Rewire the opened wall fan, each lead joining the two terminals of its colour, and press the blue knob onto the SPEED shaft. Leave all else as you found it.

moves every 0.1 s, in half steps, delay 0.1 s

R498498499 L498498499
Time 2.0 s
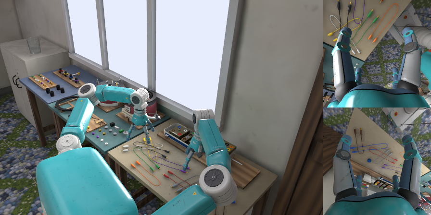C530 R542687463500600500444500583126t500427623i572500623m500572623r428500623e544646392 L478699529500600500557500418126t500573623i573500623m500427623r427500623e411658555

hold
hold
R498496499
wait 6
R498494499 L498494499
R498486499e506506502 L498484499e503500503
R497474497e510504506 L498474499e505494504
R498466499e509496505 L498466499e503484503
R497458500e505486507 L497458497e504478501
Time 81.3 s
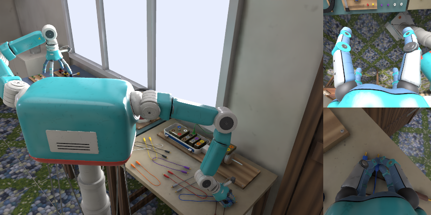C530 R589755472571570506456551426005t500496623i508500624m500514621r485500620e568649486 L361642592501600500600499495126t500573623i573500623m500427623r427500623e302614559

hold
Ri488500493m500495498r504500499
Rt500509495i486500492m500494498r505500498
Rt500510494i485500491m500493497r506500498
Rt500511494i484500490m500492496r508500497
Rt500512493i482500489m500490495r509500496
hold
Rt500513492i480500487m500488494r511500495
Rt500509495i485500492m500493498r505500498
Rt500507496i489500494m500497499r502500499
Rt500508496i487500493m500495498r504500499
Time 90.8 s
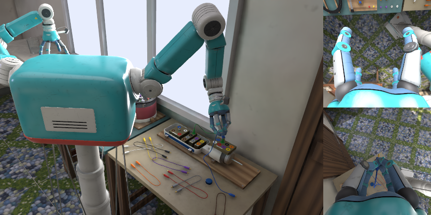C530 R563651468514571431421550535000t500500621i506500624m500514622r488500622e540549472 L361617592500600500600500495126t500573623i573500623m500427623r427500623e303594561

R480476511499518502500e512550410
R476474519499520502500e514548432
R472470523498522499500e510528467
R468466525498524499500e512536465
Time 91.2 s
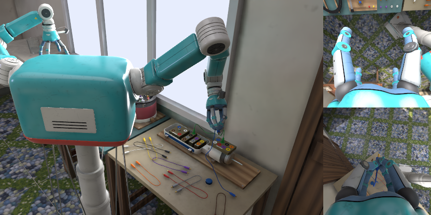C530 R558646471504571430426550546000t500500621i506500625m500514622r488500622e542557458 L361617592500600500600500495126t500573623i573500623m500427623r427500623e303594561

R466466524500526500500e517564446
R468466522500526500500e520572449
R459456526500530500500t500521482i463500464m500466473r531500474e520568465
R446442532500536500500t500520483i464500466m500467474r530500476
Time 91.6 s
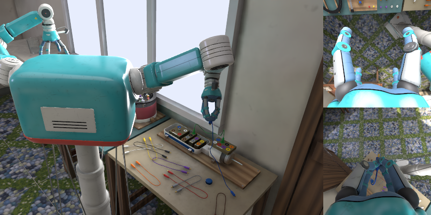C530 R550639476491571430437550559000t500500621i506500625m500514622r488500622e546571448 L361617592500600500600500495126t500573623i573500623m500427623r427500623e303595561

R438434539500538500500t500523480i461500460m500464469r533500471e498486509
R436438540499534502500t500525476i459500454m500461464r536500466e489458522
R442446537499528502500t500527473i457500448m500459459r538500461e493466520
R455460525499518502500
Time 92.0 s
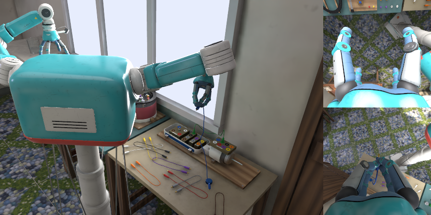C530 R537626485473571435454550573000t500501621i506500624m500514622r488500622e544566451 L361617592500600500600500495126t500573623i573500623m500427623r427500623e303595561

R471474512
R485488505t500525476i458500453m500461463r536500465
Rt500521482i463500464m500466472r531500474
R500498500t500520484i464500467m500467475r530500477
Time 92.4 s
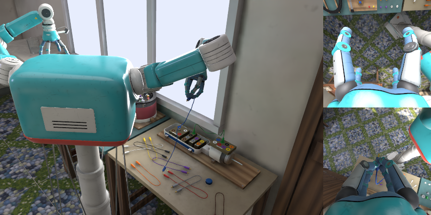C530 R531621488470570436457550575000t500501621i506500624m500514622r488500622e545566452 L361617592500600500600500495126t500573623i573500623m500427623r427500623e303594561

Rr530500476
hold
Ri464500466m500467474
hold
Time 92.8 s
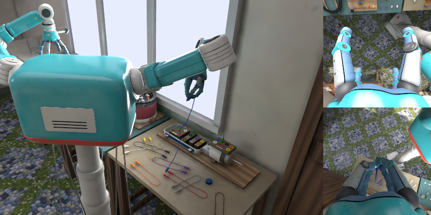C530 R531622488469570436457550575000t500501621i506500625m500514623r488500622e545566452 L361617592500600500600500495126t500573623i573500623m500427623r427500623e303594561

hold
hold
hold
hold
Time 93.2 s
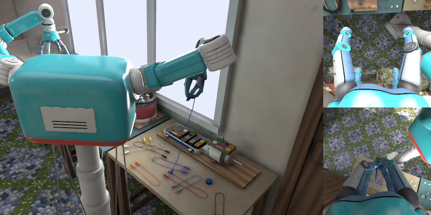C530 R531622488469570436457550575000t500501621i506500625m500514623r488500622e545566452 L361617592500600500600500495126t500573623i573500623m500427623r427500623e303594561

hold
hold
hold
hold
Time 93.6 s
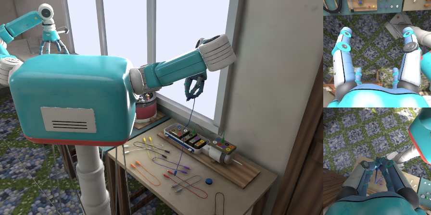C530 R531622488469570436457550575000t500501621i506500625m500514623r488500622e545566452 L361617592500600500600500495126t500573623i573500623m500427623r427500623e303594561

hold
hold
hold
hold
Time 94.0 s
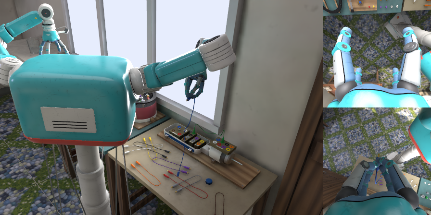C530 R531622488469570436457550575000t500501621i506500625m500514623r488500622e545566452 L361617592500600500600500495126t500573623i573500623m500427623r427500623e303594561

hold
hold
hold
hold
